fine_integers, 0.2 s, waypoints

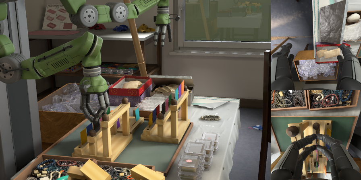R 382 -161 158, 3 0 -100, -100 -6 -3, 0, tips 18 -5 147, 18 8 147, -18 7 146, -18 -5 146. L 383 668 294, 0 0 -100, 0 -100 0, 126, tips 18 74 147, 18 -74 147, -18 -74 147, -18 74 147. Base. Camera 980 -1340 621, -34 90 -27, 94 35 -3
38186,-16117,15802,-22740,21379,-433,0,1794,-452,14675,1842,763,14669,-1842,712,14587,-1842,-531,14602,38286,66765,29381,31397,0,-31,12610,1842,7399,14658,1842,-7408,14654,-1842,-7408,14654,-1842,7405,14655,0,0,0

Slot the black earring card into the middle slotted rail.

38078,-16126,15764,-22747,21377,-438,0,1794,759,14098,1842,-959,13798,-1842,-699,13874,-1842,874,13901,38295,66778,29391,31407,0,-14,12610,1842,7402,14657,1842,-7409,14653,-1842,-7409,14653,-1842,7409,14653,1,3,1
